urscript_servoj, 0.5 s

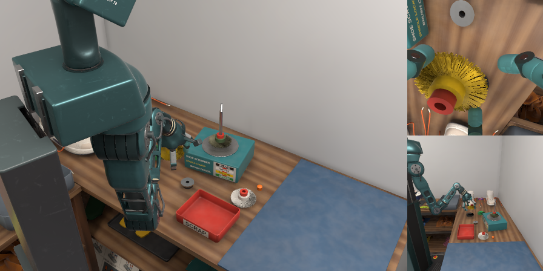R joints -51 9 126 -27 -94 -139, 365 275 951, 11 19 -98, -99 -1 -11, 81, tips 0 -55 152, 31 18 151, -48 28 152. Torso joints 703. Base. Camera -193 -639 1839, 48 64 -60, 80 -60 0
servoj([-0.8822, 0.1623, 2.1999, -0.4794, -1.6463, -2.4314])
rq_move(116)
set_thumb([0.000, -0.055, 0.152])
set_index([0.031, 0.018, 0.151])
set_middle([-0.048, 0.028, 0.152])
set_torso([0.703])
set_base([0.000, 0.000, 0.0000])

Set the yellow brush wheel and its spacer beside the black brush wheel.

servoj([-1.0059, -0.0931, 2.0973, -0.4992, -1.3363, -2.2410])
rq_move(141)
set_thumb([0.000, -0.041, 0.151])
set_index([0.030, 0.017, 0.150])
set_middle([-0.032, 0.015, 0.150])
set_base([0.000, 0.000, 0.0003])
